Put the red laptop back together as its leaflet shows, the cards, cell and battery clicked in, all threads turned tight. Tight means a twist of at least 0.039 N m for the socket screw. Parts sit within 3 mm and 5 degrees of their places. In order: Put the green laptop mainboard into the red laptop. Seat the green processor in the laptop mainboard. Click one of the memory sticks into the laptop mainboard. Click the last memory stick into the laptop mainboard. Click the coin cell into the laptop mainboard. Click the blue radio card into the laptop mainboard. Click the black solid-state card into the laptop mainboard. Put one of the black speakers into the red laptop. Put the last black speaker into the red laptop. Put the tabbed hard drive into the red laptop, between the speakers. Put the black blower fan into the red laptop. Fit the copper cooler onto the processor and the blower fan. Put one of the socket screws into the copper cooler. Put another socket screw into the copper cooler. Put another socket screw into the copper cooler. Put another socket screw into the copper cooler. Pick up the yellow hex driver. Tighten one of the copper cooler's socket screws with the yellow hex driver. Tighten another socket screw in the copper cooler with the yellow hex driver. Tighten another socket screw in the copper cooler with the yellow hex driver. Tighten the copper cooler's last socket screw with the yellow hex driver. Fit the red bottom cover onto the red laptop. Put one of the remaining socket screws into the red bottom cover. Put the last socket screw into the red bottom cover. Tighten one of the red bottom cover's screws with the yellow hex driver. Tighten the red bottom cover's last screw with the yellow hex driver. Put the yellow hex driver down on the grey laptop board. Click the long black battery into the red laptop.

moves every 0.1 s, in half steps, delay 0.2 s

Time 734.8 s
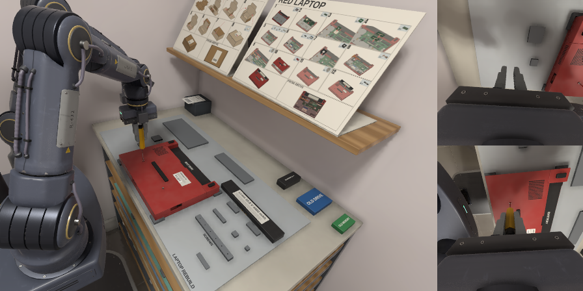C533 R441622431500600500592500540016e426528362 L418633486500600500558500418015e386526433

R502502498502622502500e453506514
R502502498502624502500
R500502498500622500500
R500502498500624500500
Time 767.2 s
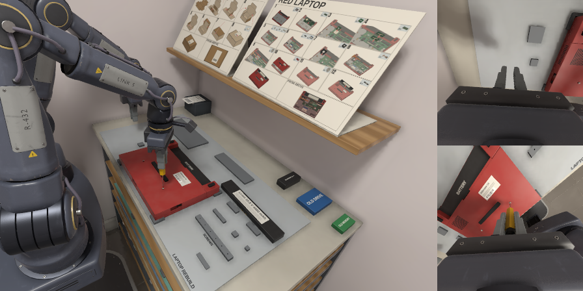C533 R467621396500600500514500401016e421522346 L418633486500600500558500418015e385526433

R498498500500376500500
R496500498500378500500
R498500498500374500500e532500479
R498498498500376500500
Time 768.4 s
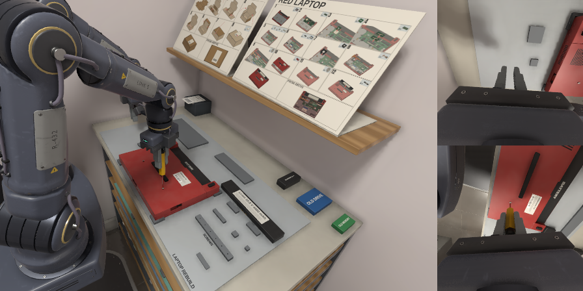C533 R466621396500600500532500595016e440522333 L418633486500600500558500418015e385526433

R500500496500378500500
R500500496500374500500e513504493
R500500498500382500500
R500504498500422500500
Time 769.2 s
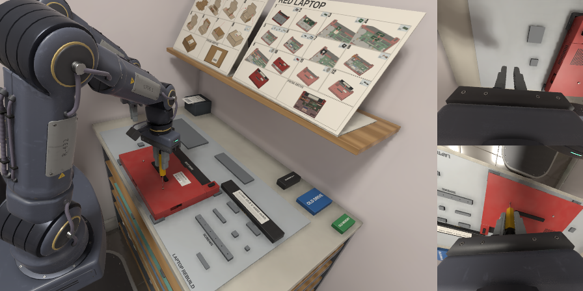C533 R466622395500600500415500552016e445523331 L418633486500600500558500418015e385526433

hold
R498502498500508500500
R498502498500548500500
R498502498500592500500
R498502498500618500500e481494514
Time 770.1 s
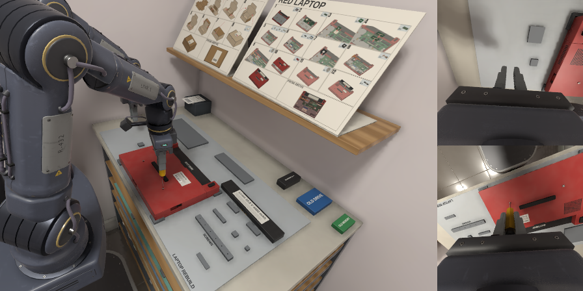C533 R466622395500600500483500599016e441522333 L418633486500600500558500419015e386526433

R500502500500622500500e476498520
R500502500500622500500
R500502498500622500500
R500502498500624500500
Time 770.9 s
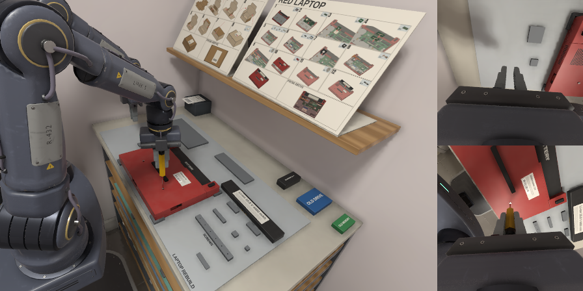C533 R466622396500600500600500502016e432521339 L418633486500600500558500418015e386526433

R500502496500622500500
R500504496500622500500
R500504496500624500500e455508540
R500504496500622500500
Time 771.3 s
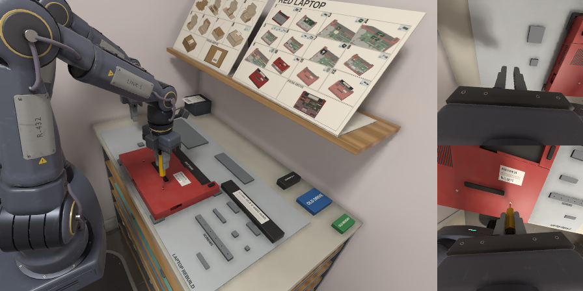C533 R467622396500600501566500425016e424521344 L418633486500600500558500418015e386526433

R500504496498620500500
R498504494500620500500
R498504494500624500500e444522551
R498504494500626500500
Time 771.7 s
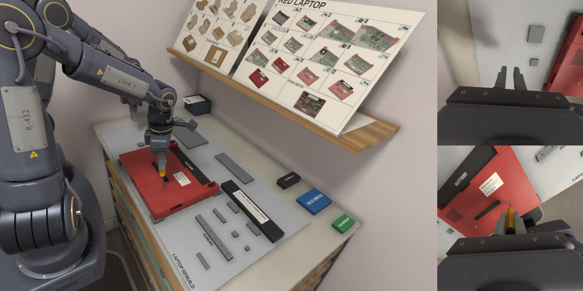C533 R467622396499600500487500401016e415523352 L418633486500600500558500418015e386527433

R498502496498624500500
R498502496498622500500
R496502496498622500500
R496502496498624500500
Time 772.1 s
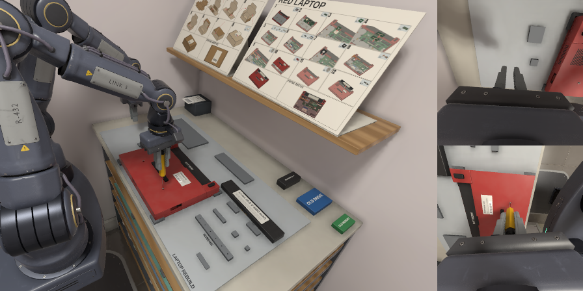C533 R466622395499600501416500446016e404529362 L418633486500600500558500418015e385527433

R496502496498624498500
R496502496498624500500e455558564
R498502496498614500500
R498502498498572500500
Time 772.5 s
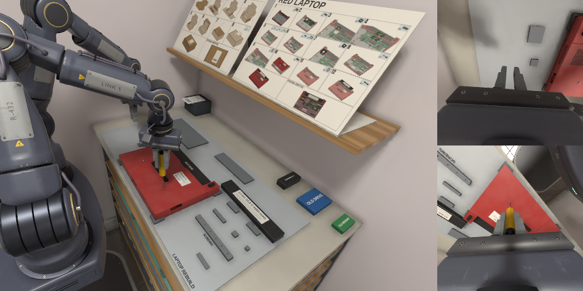C533 R466622395500600501404500530016e395539374 L418633486500600500558500418015e385527433

R498500496498528500500
R500496496500484500500
R500494496500454500500
R500492496498420500500
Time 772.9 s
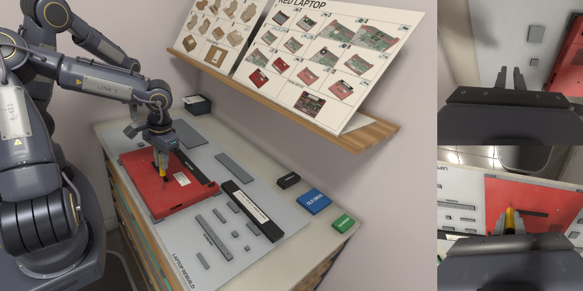C533 R466622395500600500424500565016e392542377 L418633486500600500558500418015e385527433

R500494496498394500500
R502496498500380500500
R502498498502378500500
R502498498502380500500e544460448
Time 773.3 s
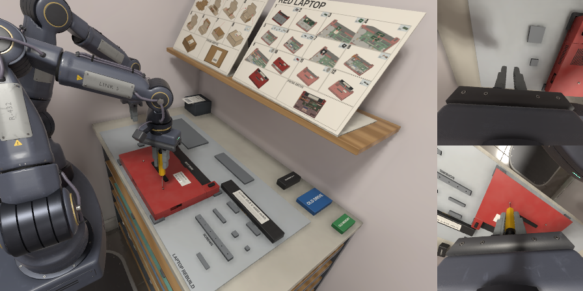C533 R466621395500600499400500509016e399534368 L418633486500600500558500418015e385527433

R502498498500380500500
R500498500500380500500
R500498500500380500500
R500498500500378500500
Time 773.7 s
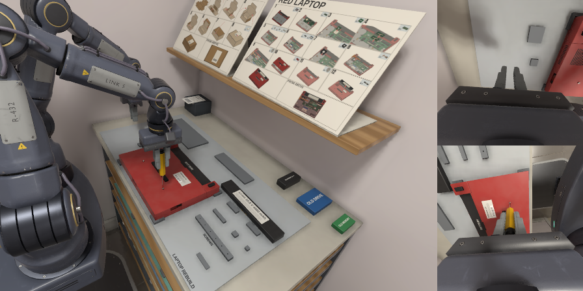C533 R466621395500600500429500430016e408526357 L418633486500600500558500419015e386526433

R500498500500378500500
R500498502500380500500e547488462
R498498500500382500500
R498500500500382500500
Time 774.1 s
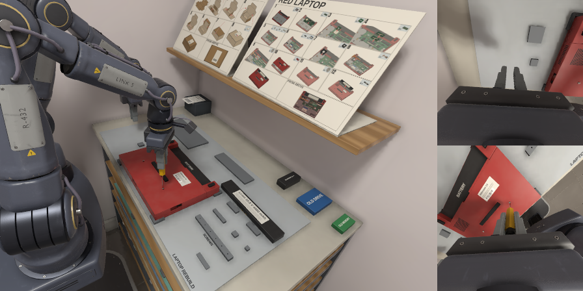C533 R467621395500600500509500400016e420522347 L418633486500600500558500418015e386526433

R498500500500380500500e540496471
R498498500500380500500
R496498498500380500500
R498498498500380500500e528500480
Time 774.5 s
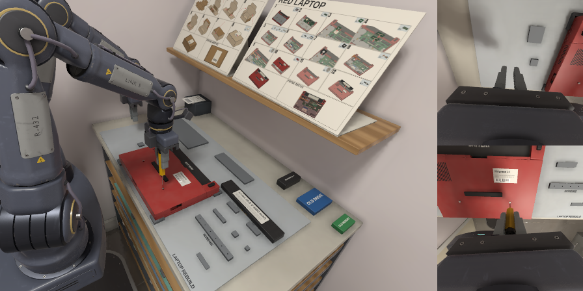C533 R466621396500600500581500442016e428521341 L418633486500600500558500418015e385527433

R498500498500380500500
R496498498500382500500
R496498496500378500500
R498498496500378500500e521502486
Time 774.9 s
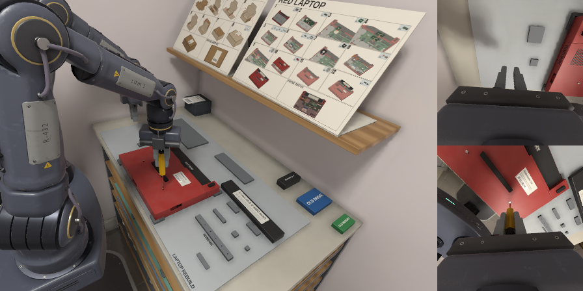C533 R466621396500600500597500523016e434521337 L418633486500600500558500418015e385527433

R498500496500376500500
R498500498500380500500
R498502496500386500500
R498506496500430500500
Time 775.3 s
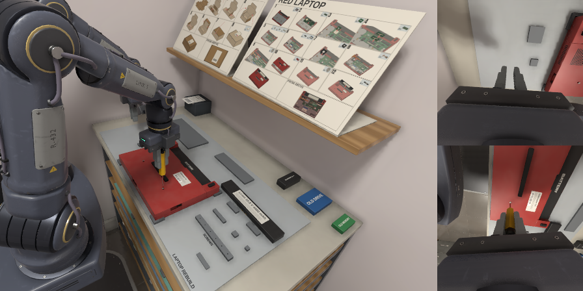C533 R466621396500600500544500590016e439522334 L418633486500600500558500418015e385527433

R498508498502474500500
R498506498500496500500
hold
hold
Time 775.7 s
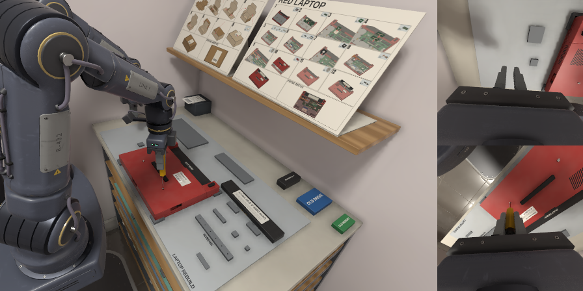C533 R466622395500600500503500600016e441522333 L418633486500600500558500418015e385527433

hold
R500502498500548500500
R500502498500596500500e481496516
R500502498500618500500
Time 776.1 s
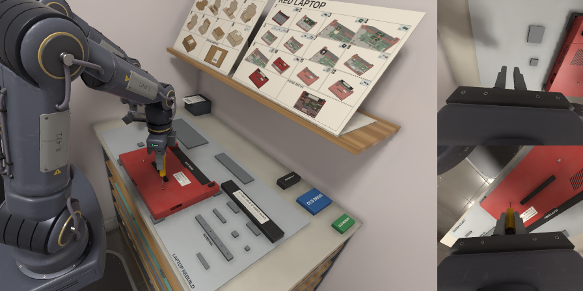C533 R466622396500600500513500599016e441522333 L418633486500600500558500418015e385527433

R500504500500620500500
R500504498500622500500e474498522
R500504498500624500500
R500504498500624500500
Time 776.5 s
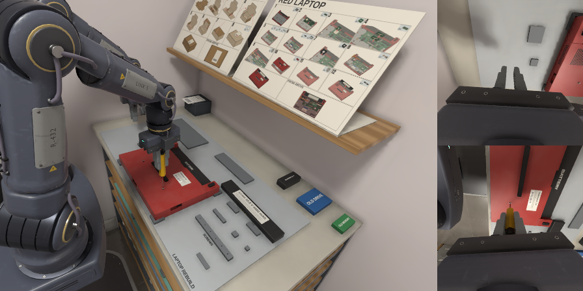C533 R466622396500600500582500557016e436521336 L418633486500600500558500419015e386526433

R502504498500622500500
R502504498500620502500e468500527
R500504496500622500500
R500504496500624500500
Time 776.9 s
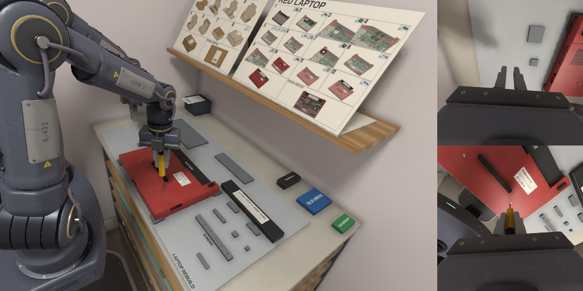C533 R466622396500600500597500475016e430521340 L418633486500600500558500418015e386527433

R500504496500622500500e459504534
R500504496500620500500
R500504496500622500500
R499504494500622500500e452512544
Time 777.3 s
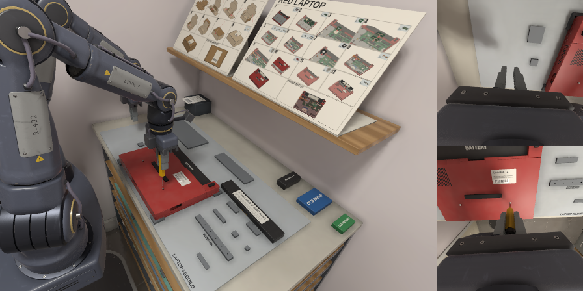C533 R467622396500600500544500410016e422522346 L418633486500600500558500418015e386527433

R499504494500624500500
R498504494498624500500
R498504496498622500500
R498504494498622500500e443532559
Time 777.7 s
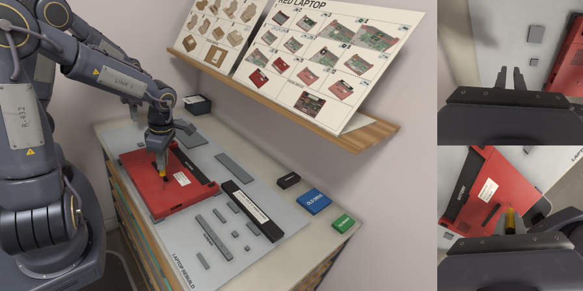C533 R467622395500600501462500408016e412524354 L418633486500600500558500419015e386526433

R496504494500622500500
R496504494498624498500
R496504496498622500500
R496504496498620500500
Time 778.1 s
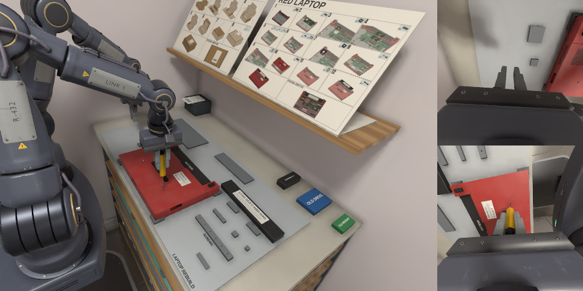C533 R466622395500600501405500469016e401531365 L418633486500600500558500418015e386526433

R496504496498616500500
R498504496498576500500
hold
R500504496500508500500
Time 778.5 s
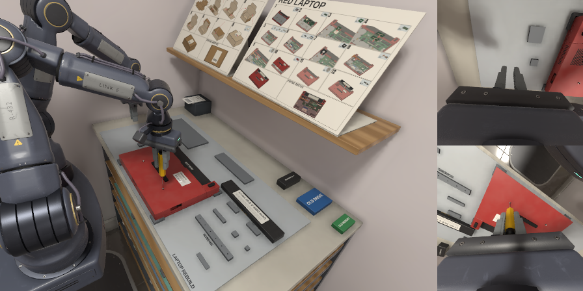C533 R466622395500600501407500536016e395538373 L418633486500600500558500418015e386526433

hold
hold
hold
hold
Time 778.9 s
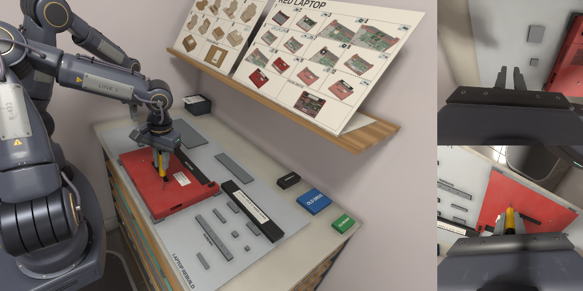C533 R466622395500600501409500542016e394539374 L418633486500600500558500419015e386526433

hold
R498502496498488500500
R500500496498476500500e504496496
R500492496500480500500
R500486496
R498486496
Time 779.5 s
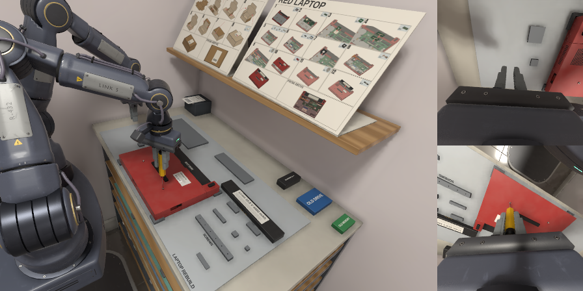C533 R466622395500600500405500532016e395538373 L418633486500600500558500418015e385527433

hold
hold
hold
R504478500500496500505 L519496482494510495525
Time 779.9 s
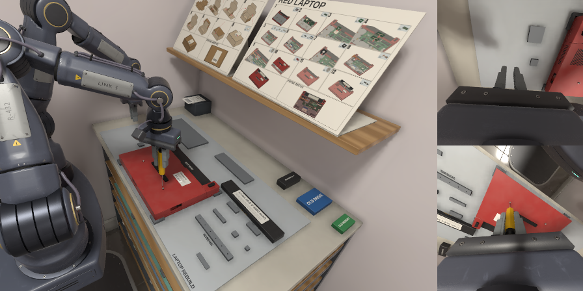C533 R466620395500600500405500531016e394538372 L418633486500600500558500418015e385527433

R512458503500488500500 L543492462485524487500
R539456513500462500500 L569488442478538478500
R568470522500432500500 L585486431474548472500
R591482531500412500500 L594484426473552466500
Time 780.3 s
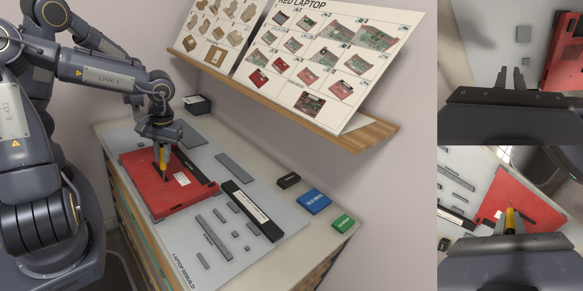C533 R469614396500600500402500519016e398535371 L426632479508599490544488411019e384527435

R599488534500402500500e609488507 L596482422475552462500e512512525
R601488534502398500500e611498509 L595480418476552458500
R597490532502400500500 L596480422478550456500
R593490530502406498500 L596480422480548452500
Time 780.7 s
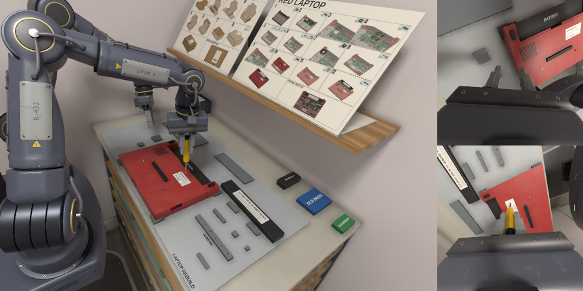C533 R489611404499600499411499454016e420533372 L446629464524591467503465406040e385529440

R581492527502420498500 L596480422482546449500
R556494519502442500500 L594480422486542447500
R535496511500462500500 L594478424487540443500
R516496505500480500500 L594478424489538441500e541538533
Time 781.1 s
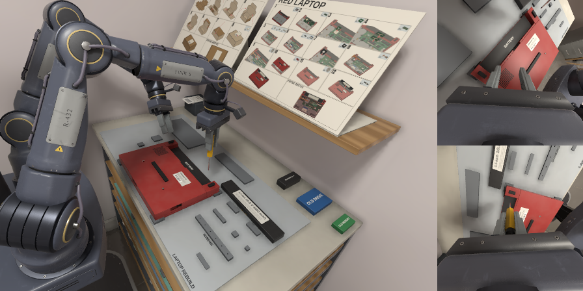C533 R506610410500600500451500413016e438535373 L466625448539574446459461417040e390534447

L592478426489532441500e545542530
L592478426491528439500
L586476431491524437500
R498500500 L573474438483516439500
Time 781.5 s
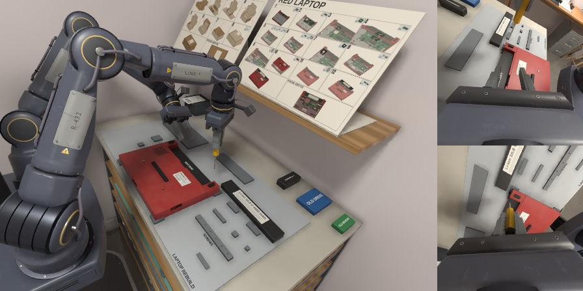C533 R508609410500600500459500409016e440536373 L486621433550551430428480434040e398542454

L560474445471510446500
L544476450462504455500
R498498498 L534478453461500465500
L534484449472498480500e537550511
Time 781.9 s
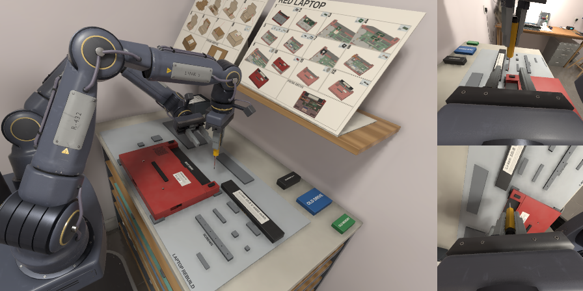C533 R508610411500600500459500409016e440536373 L499615422557516419418500442040e406556463

L537492443
L532496451498500498500
L521500466
L509500483
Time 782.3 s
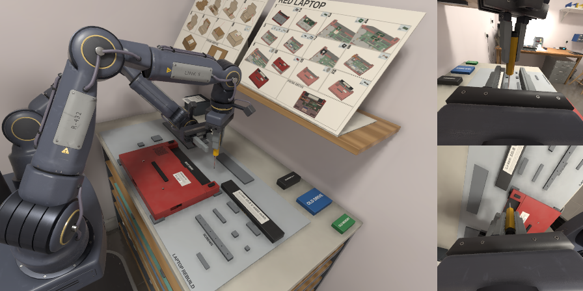C533 R508609410500600500459500409016e440536373 L507613411558500419419500442040e412563463

L501500492500500500495
hold
hold
hold
hold
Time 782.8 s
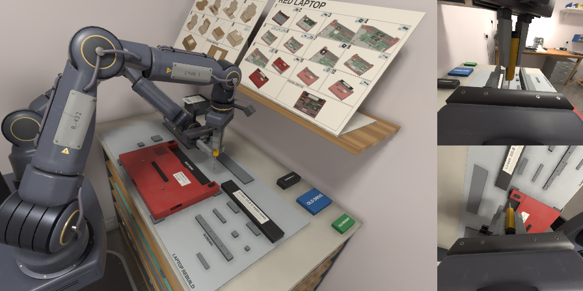C533 R508610411500600500459500409016e440536373 L508613409558500419419500442040e414564463

L498498498500500500495
hold
L498498498500500500495
hold
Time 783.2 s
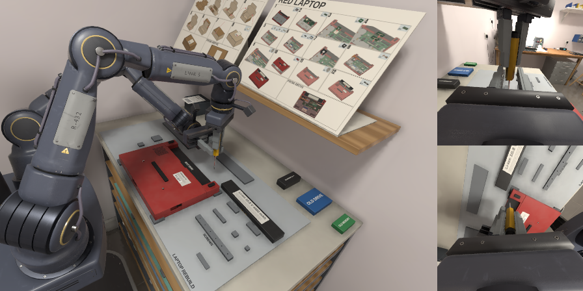C533 R508610411500600500459500409016e440536373 L508613409558500419419500442030e414564463

L500498498500500500495
hold
L498500498500500500495
hold
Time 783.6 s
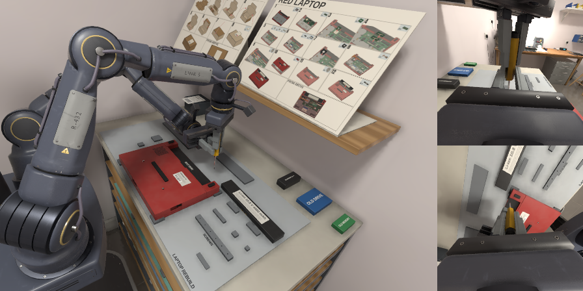C533 R508609411500600500459500409016e440536373 L508613409558500419419500442020e414564463

hold
hold
L498498500500500500495
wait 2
R500498498500500498519
hold
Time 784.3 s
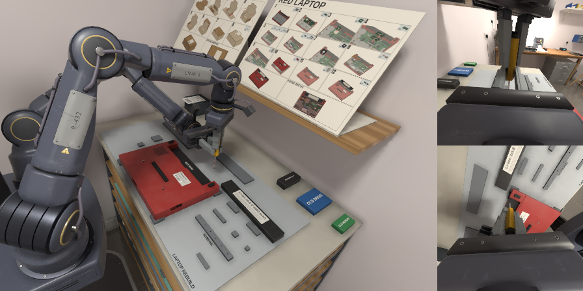C533 R508610411500600500459500409016e440536373 L508613409558500419419500442019e413564463

hold
hold
hold
hold
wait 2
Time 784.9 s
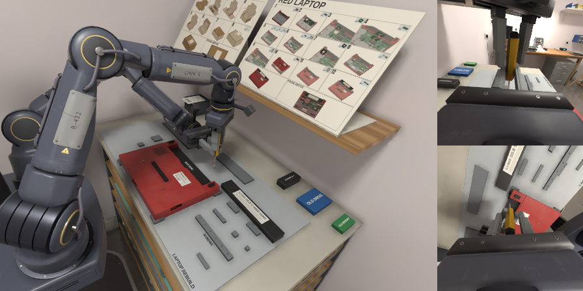C533 R508609411500600500459500409035e440536373 L508613410558500419419500442019e413564463

hold
R498476498
R498450498
R498420498
R501408492e505494488
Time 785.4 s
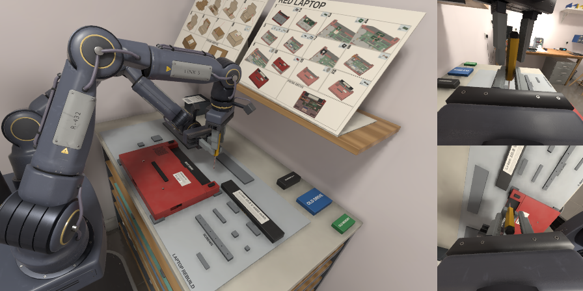C533 R508605411500600500459500409035e440535372 L508613410558500419419500442019e413564463

R519430466e517496485
R539462441e528496480
R552488421e534494473
R551504419500502500522e532496475
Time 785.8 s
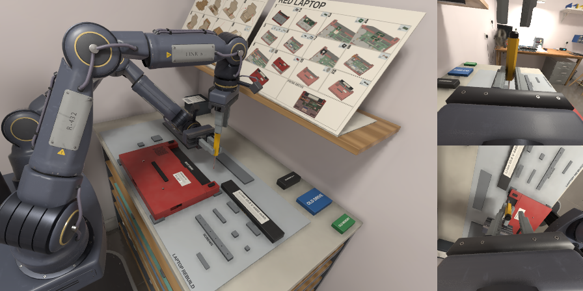C533 R512591405500600500459500409035e442533368 L508613410558500419419500442019e413564463

R538526423500510500500e522496480
R524546428500518500500e511496485
R510564429500524500500e503496488
R504576429500528500500e501498492
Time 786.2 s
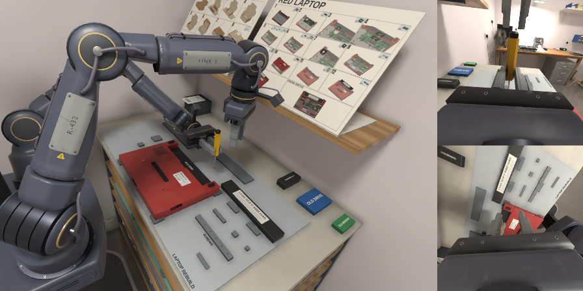C533 R521596389500600500453500412041e446532363 L508613409558500419419500442019e413564463

R500582430500530500500e506500498
R500588428500534500500
R500586430500532498500
R500586430500532498500 L496500500500500502500
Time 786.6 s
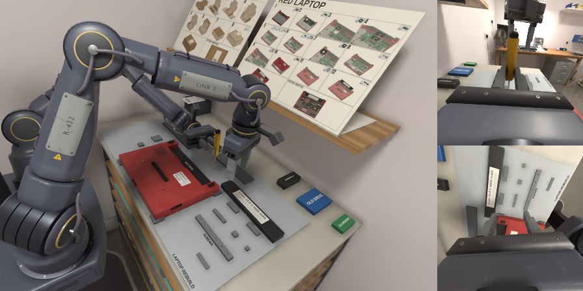C533 R522610376500600500438500422057e447532362 L508613409558500419419500442019e413564463

R501576436500528500500 L484502505499500514500
R499566444500526500500 L469506515496498528500
R499546460500518500500 L452510524492496547500
R498530474500512500500 L438514531489494561500
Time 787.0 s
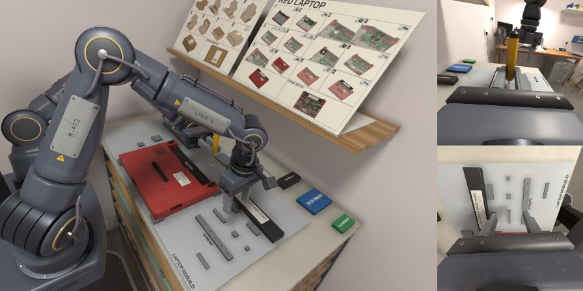C533 R522630361500600500420500439057e453534362 L505614411559505419420491441019e411560462

R499514486 L433514536490492567500
L431514536490488567500
L429516536490484567500
L429516534490482567500e463452467
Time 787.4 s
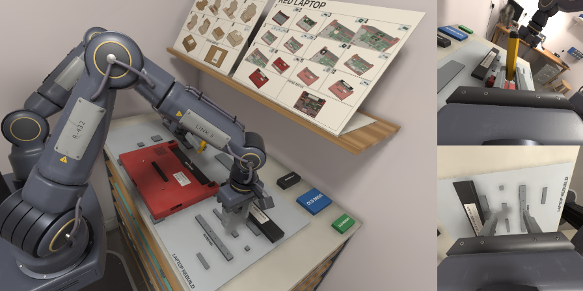C533 R522634357500600501417500444057e455535362 L492617418557525422437452439019e402549459

L431516536489478565500e467454465
L431514536491474565500
L429514538491470565500
L429514536493470561500
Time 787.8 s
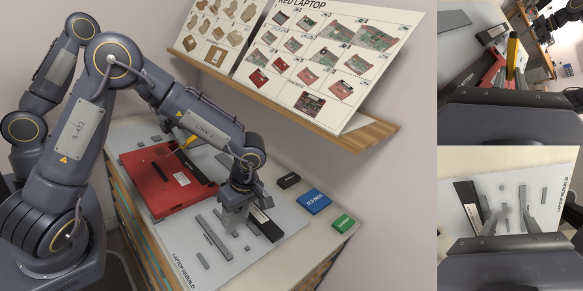C533 R522634357500600500417500444057e455535362 L477621426553545428478426437019e393538452

L429514538495466561500
L429514538495462559500
L429514538497458558500
L427516538499456556500
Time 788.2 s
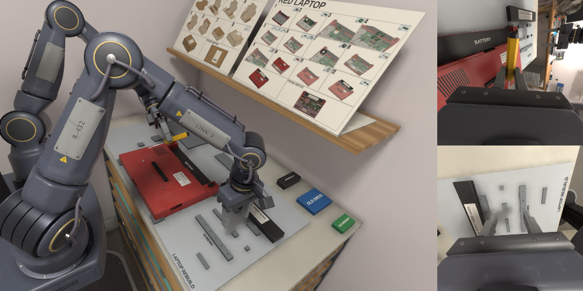C533 R522634357500600500417500444057e455535362 L463624434546564438526424441019e386532446

L429514538500454552500
L427514540500452552500
L429512540502450550500
L429512540504448548500
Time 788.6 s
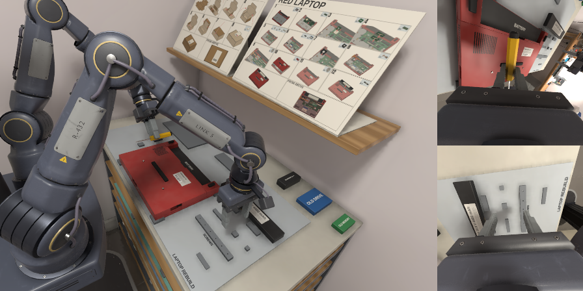C533 R522634358500600500417500444057e455535362 L448627442536579451570442459019e378527440

L427512540506444546500
L427512540507444542500
L427512540509442539500e478490472
L427512540513440537500e480490472
